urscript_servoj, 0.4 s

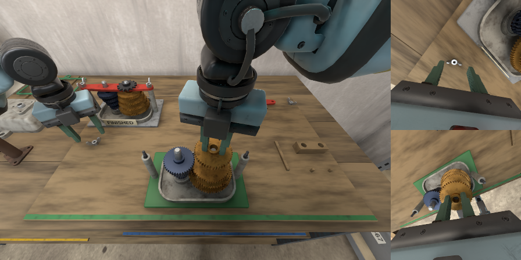R joints 147 21 -90 114 -66 89 -73, 386 -37 159, 0 0 -100, -25 -97 0, 23. L joints 131 59 -93 107 95 -92 78, 500 312 61, 0 0 -100, 49 -87 0, 54. Torso joints 317. Base. Head 0 49. Camera 221 0 395, 66 0 -75, 0 -100 0
servoj([2.5697, 0.3718, -1.5726, 1.9900, -1.1466, 1.5490, -1.2734]) # right
rq_move(202) # right
servoj([2.2808, 1.0287, -1.6234, 1.8731, 1.6577, -1.6141, 1.3591]) # left
rq_move(130) # left
set_torso([0.317])
set_base([0.000, 0.000, 0.0000])
set_head([-0.0009, 0.8505])

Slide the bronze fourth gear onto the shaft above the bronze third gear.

servoj([2.5508, 0.3726, -1.5859, 2.0041, -1.1718, 1.5332, -1.2651]) # right
rq_move(255) # right
